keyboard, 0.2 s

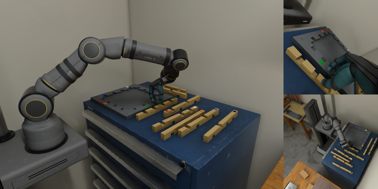R 54 339 800, 0 100 0, -67 0 74, 22, tips 13 22 105, 18 57 105, 3 57 105. Base. Camera 390, -1 36 93, 100 3 0

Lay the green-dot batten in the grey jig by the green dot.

> d3 f7 x1
